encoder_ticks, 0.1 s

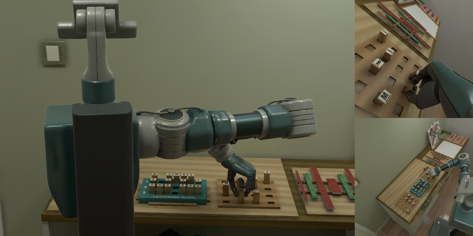R joints 102 83 -125 120 -125 99 -37, 358 -440 50, 0 -1 -100, -19 -98 1, 5, tips 15 31 124, 16 60 126, 6 44 73, -10 40 65, -21 39 59. Torso joints 663. Base. Camera -1240 44 830, 94 -17 -31, -17 -98 0
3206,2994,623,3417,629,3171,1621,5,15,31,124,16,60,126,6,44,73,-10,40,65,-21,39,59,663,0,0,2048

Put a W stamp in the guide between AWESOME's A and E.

3209,2996,626,3419,631,3175,1618,0,16,46,120,17,47,121,6,44,70,-10,40,62,-20,39,56,663,0,0,2048
